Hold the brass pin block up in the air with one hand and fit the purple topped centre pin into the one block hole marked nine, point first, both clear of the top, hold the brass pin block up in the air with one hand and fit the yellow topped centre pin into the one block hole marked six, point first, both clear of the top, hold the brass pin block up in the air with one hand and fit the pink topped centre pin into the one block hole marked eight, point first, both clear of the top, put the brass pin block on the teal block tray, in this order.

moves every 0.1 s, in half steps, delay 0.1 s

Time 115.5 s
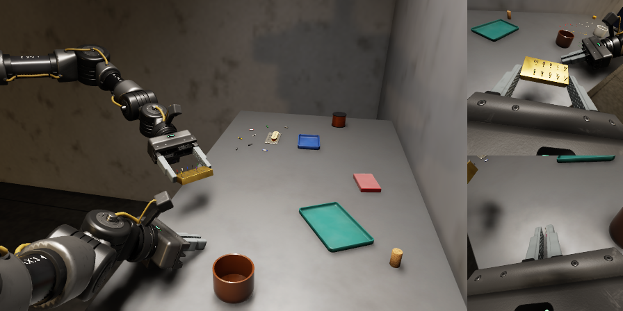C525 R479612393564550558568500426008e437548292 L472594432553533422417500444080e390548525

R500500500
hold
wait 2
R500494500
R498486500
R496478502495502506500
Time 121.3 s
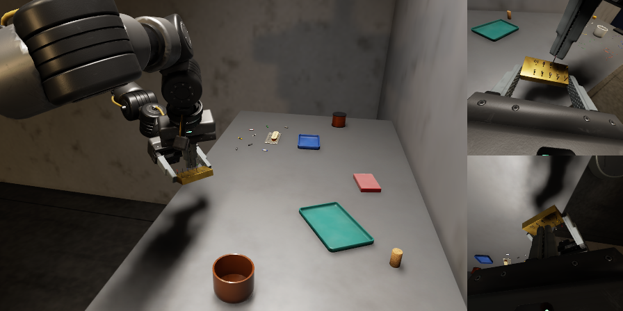C525 R472586428495594534404505473001e457510345 L472594432553533422417500444080e390548525

R500510498
R500506498500498500500
hold
R500502500
hold
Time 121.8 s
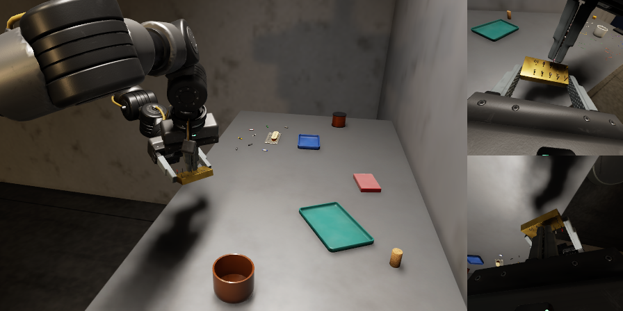C525 R472588427494594534405505470001e457511345 L472594432553533422417500444080e390548525

hold
hold
R498500498
hold
R500502498
R500504500
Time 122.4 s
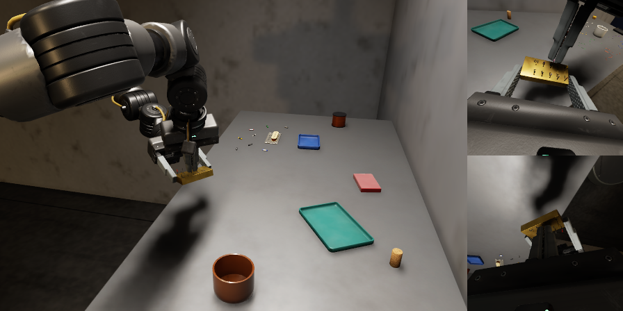C525 R472588427494594534405505470001e457512345 L472594432553533422417500444080e390548525

R500504500
hold
hold
hold
R498504498
R500508498
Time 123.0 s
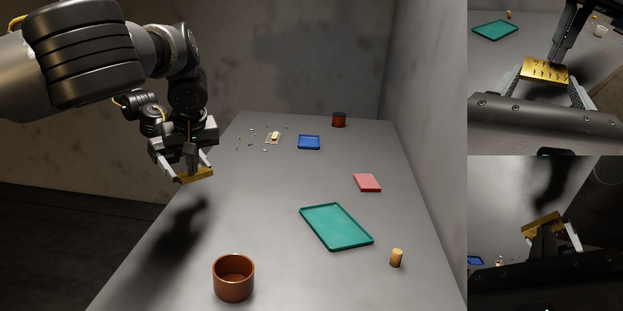C525 R473589427494594534405505470001e458512345 L472594432553533422417500444080e390548525

hold
hold
R498500500
hold
hold
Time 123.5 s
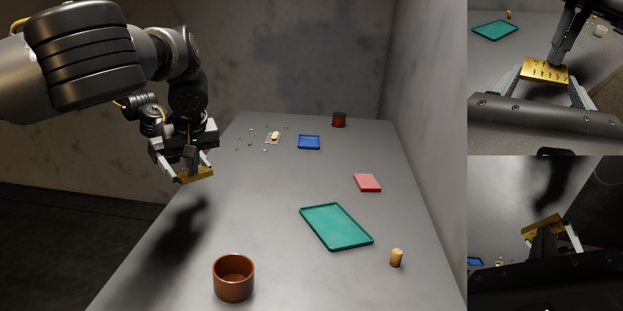C525 R473590427494594534405505470001e458513345 L472594432553533422417500444080e390548525

R500498500500500500508
hold
hold
hold
R498496498
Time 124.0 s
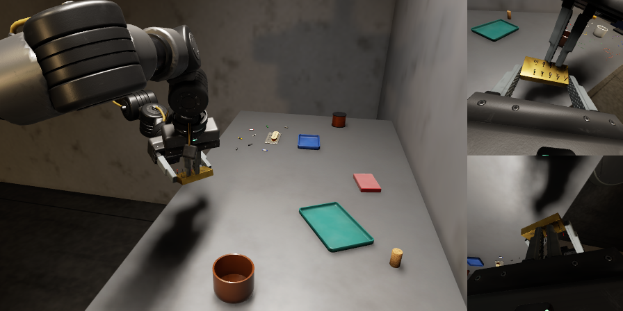C525 R473590427494594534405505470008e458513345 L472594432553533422417500444080e390548525

R498490496
R501482490
R501472486
R501474486
R501482492
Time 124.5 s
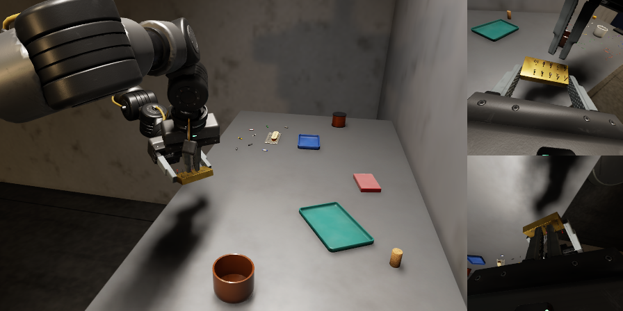C525 R473586425494594534405505471008e457511343 L472594432553533422417500444080e390548525

hold
hold
hold
R500500502498492502540
R504500502498482502540
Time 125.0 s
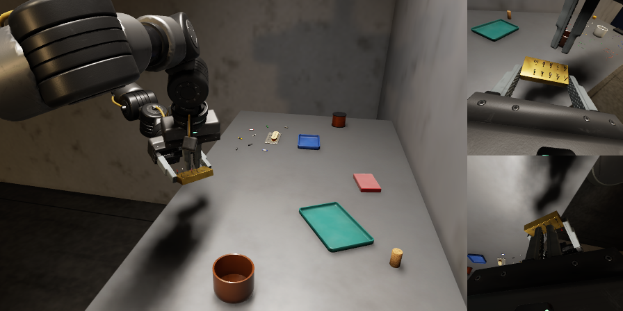C525 R473585424493594533405504468019e457510343 L472594432553533422417500444080e390548525

R510500505498470504540e499488528
R514500505499462506540
R513498507499464506540
R510498505500474504540
R504500502500486500530
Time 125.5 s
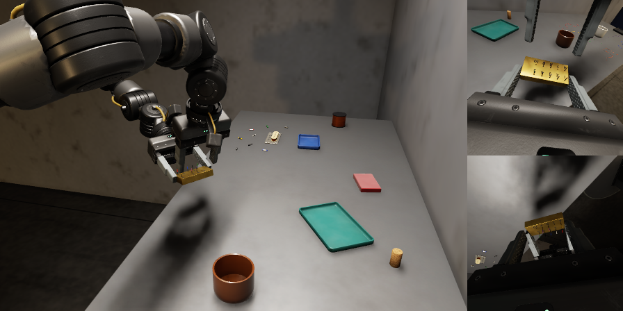C525 R476585426481594529416500446084e457508351 L472594432553533422417500444080e390548525

R500500500500494500500
hold
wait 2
R498502502
R498508502
R496518504
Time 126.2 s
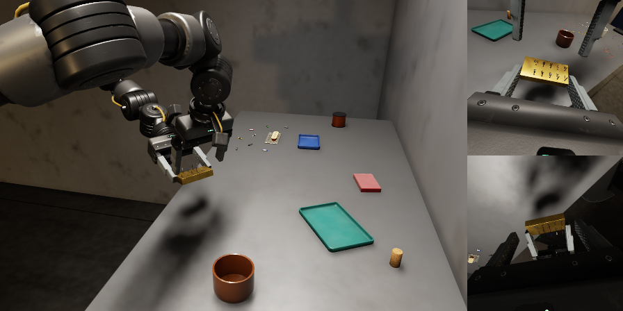C525 R476585426481594528417500444100e457508352 L472594432553533422417500444080e390548525

R493526507
R493532509
R493530509
R493522507
R496514504
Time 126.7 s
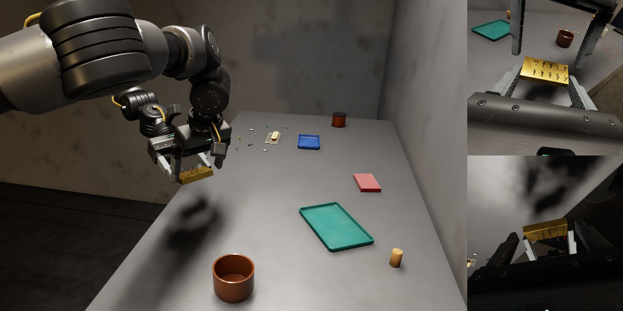C525 R475592427480594528417500444100e458513353 L472594432553533422417500444080e390548525

R498506502
hold
hold
R498498500500500500460
R498498500500500500460
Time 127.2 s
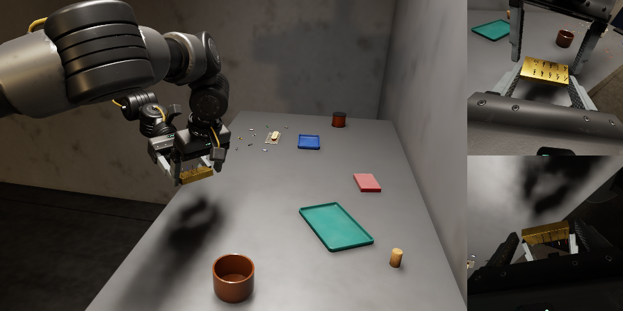C525 R475593428481594528417500444097e459513353 L472594432553533422417500444080e390548525

R498498500500500500460
R500500500500500500460
R500500500500500500490
R498500500500500500490
R498500500500500500490
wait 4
L500498500500500500520
hold
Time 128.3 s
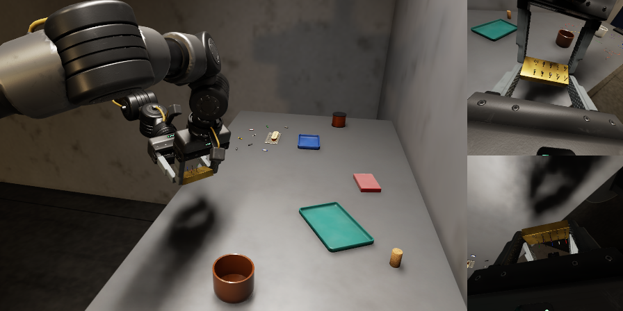C525 R475593428480594529417500444080e459513353 L472594432553533422417500444080e390548525

hold
hold
hold
hold
L496500504
L491496509
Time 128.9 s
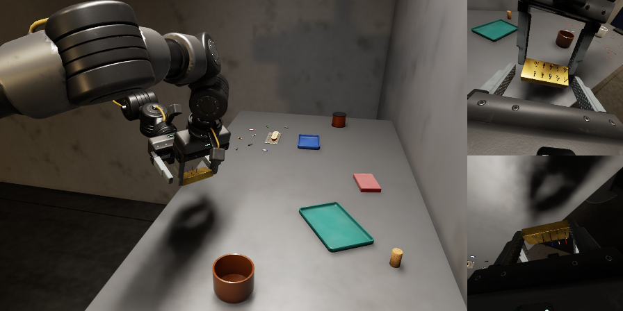C525 R475594428481594528418500443080e459513354 L472594432553533422417499444100e390548525

L486492519
L479486528
L477486532
L481488526
L488494517
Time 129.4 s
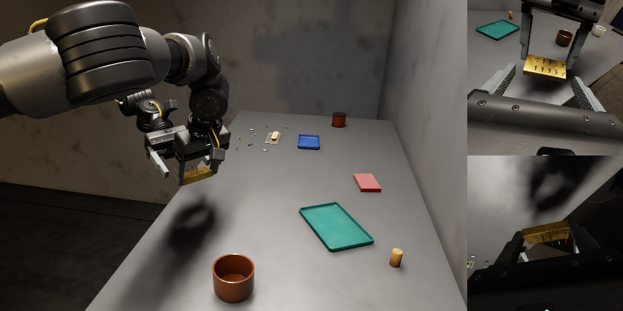C525 R475594428481594528418500443080e459513354 L468592437553533422417500444100e386546531

hold
L498498502
hold
hold
R508494497502506500500
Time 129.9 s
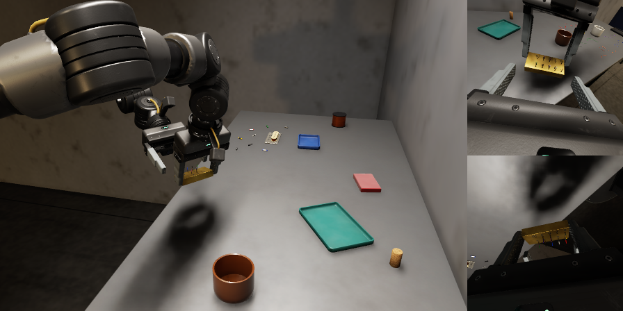C525 R475594428481594528417500444080e459513354 L467591439553533422417499444100e385545532

R519492492502514500500
R538490486504526498500
R556488480506536497500
R573486473508546497500
R583482470508554497500
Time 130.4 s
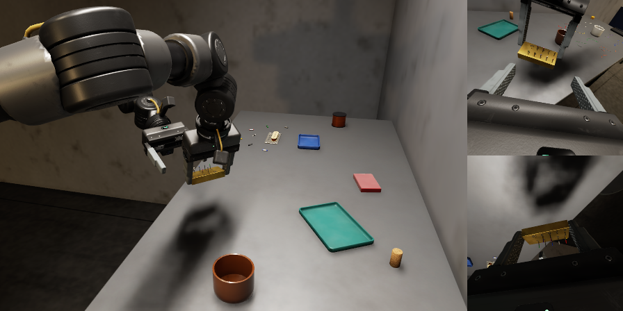C525 R485592424489593535407503464080e459515347 L467591439553533422417499444100e385545532

R585484470508556497500e498508464
R585488470508556497500e499510472
R585494470508556497500e500514478
R585498472508556497500e502518484
R587502473508556497500e503520490
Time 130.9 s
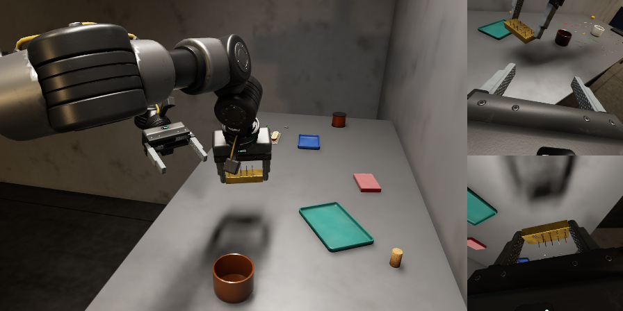C525 R506590417510591541401506511080e459519341 L467591439553533422417499444100e385545532

R587506473508556497500e506522501
R587510475508558499500e507524509
R587516477508558499500e508524519
R587520477506558499500e509524529
R587524477506556499500
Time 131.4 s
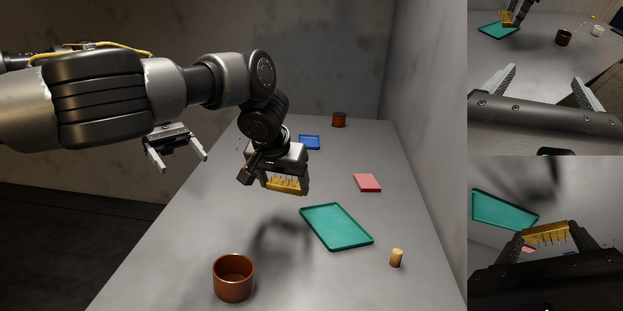C525 R527594411529588537417504556080e461524344 L467591439553534422417499444100e385545532

R585524476506556499500
R583528478506554501500
R570532483504546500500
R553536489502534500500
R533538493502522498500
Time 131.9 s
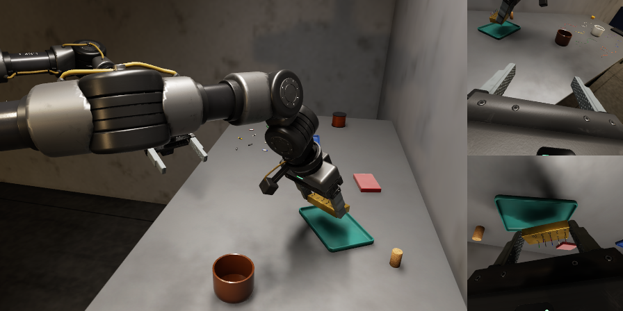C525 R546602406541587526446501584080e463533359 L468591439553534422417499444100e385545532

R514534497
R504526500
R500516502
hold
hold
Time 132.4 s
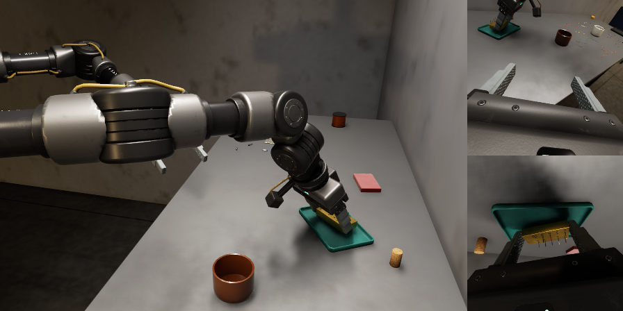C525 R548609406543587524450501586080e463538361 L468591439553533422417499444100e385545532

hold
hold
R500498500
R500502500
R498504502
R498506500
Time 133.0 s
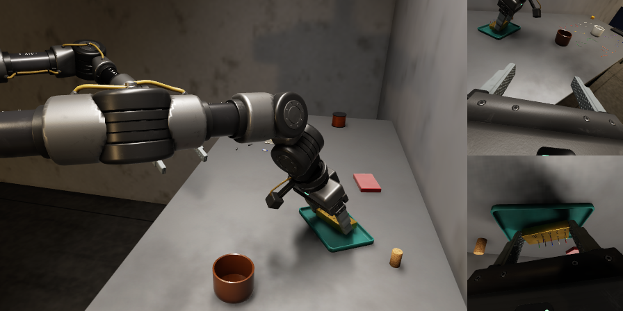C525 R548609406543587524449501586080e463538362 L468591439553533422417499444100e385545532

R498506500
R500504500
R500502500
R500502500
R498502500
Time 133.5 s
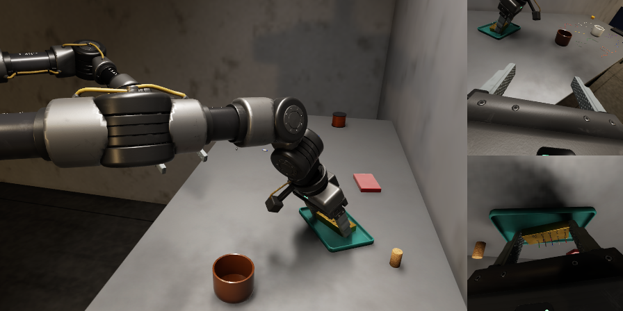C525 R548611406543587525449500586080e463539361 L468591439553533422417499444100e385545532

R498496500
hold
hold
hold
hold
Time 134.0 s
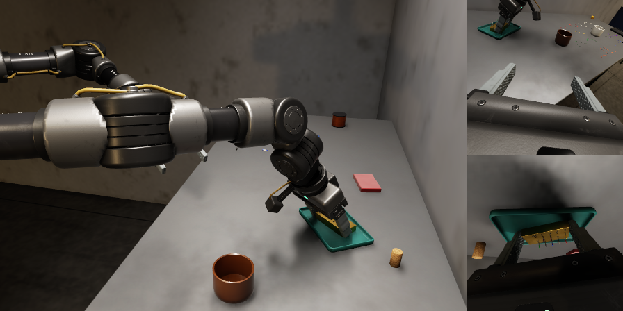C525 R548611406543587525450500586080e463539362 L468591439553533422417499444100e385545532

hold
R500498500500500500512
hold
hold
hold
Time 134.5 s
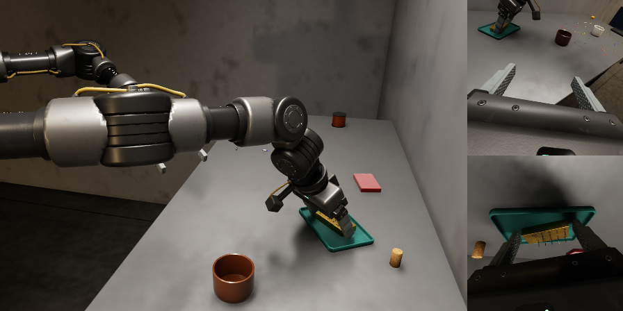C525 R548611406543587525449501586092e463539362 L467591439553533422417500444100e385545532

hold
R500494500
R498484500
R494464499
R488446499
R474428497
R456418496
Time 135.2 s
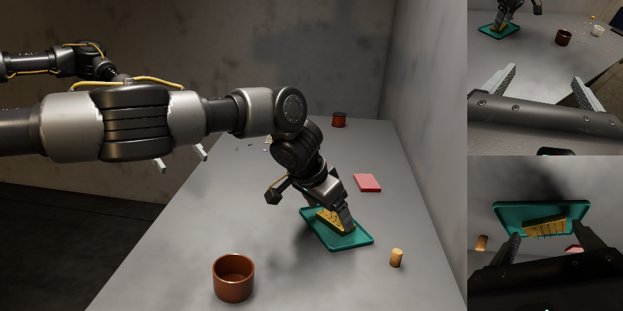C525 R546602406543587524450501586092e463533358 L467591439553533422417499444100e385545532

R442416492
R439424492
R450444495e489460455
R468466497
R484484498
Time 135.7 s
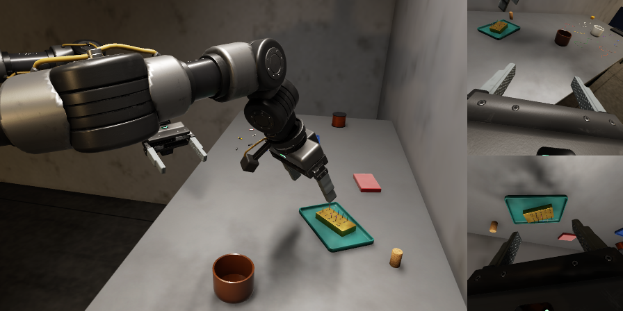C525 R534586404543587525450501586092e460523344 L467591438553533422417500444100e385545532

hold
hold
hold
hold
hold
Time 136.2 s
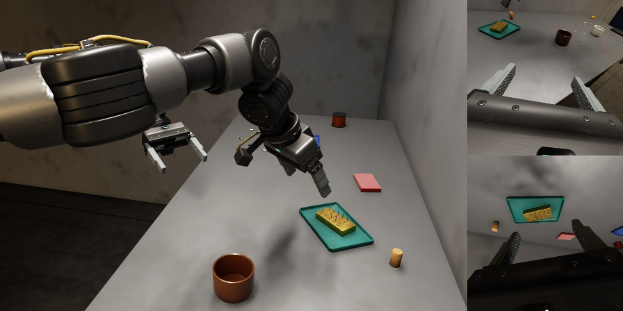C525 R533585404543587524450501586092e460522344 L467591439553533422417500444100e385545532

hold
hold
hold
hold
hold
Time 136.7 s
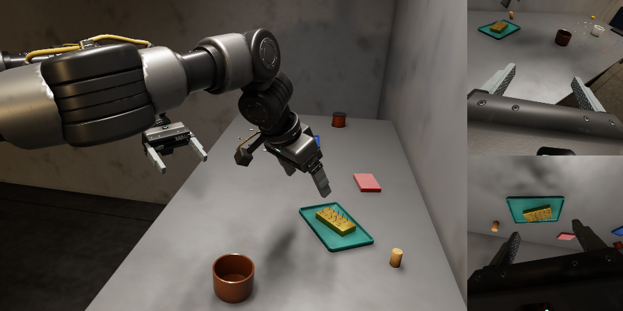C525 R533585404543587524450501586092e460522344 L467591439553533422417500444100e385545532

done
